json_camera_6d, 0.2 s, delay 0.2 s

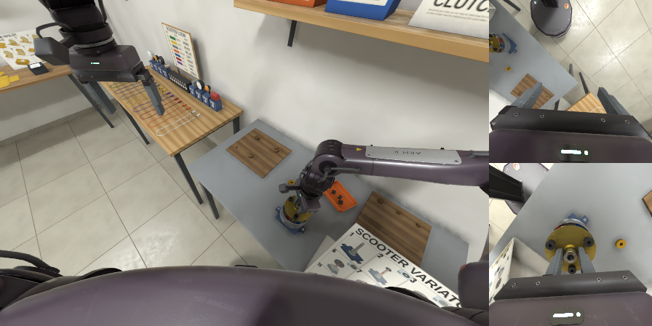R 210 166 627, 1 60 80, -10 -79 60, 29. L -258 -128 382, 0 61 79, -100 -4 3, 110. Base. Camera 756, 0 -61 -80
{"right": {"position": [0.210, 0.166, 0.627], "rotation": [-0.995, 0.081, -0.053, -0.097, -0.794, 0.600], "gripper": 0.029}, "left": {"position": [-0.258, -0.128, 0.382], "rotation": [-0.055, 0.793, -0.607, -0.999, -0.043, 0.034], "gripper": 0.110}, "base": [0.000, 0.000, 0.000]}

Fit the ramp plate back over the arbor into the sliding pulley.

{"right": {"position": [0.210, 0.171, 0.635], "rotation": [-0.995, 0.081, -0.053, -0.097, -0.795, 0.599], "gripper": 0.000}, "left": {"position": [-0.258, -0.128, 0.382], "rotation": [-0.055, 0.793, -0.606, -0.999, -0.043, 0.034], "gripper": 0.110}, "base": [0.000, 0.000, 0.000]}
